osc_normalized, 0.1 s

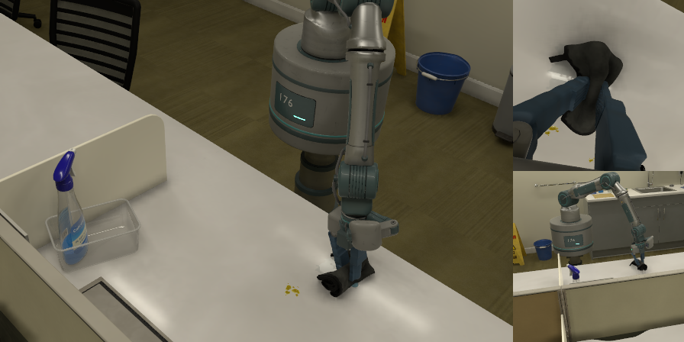R 454 447 22, -2 11 -99, 0 99 11, 15. Camera 1341 937 1022, -60 -54 -60, -69 72 5

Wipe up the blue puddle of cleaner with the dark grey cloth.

[0.001, 0.051, 0.000, 0.000, 0.000, 0.000, 1.00]
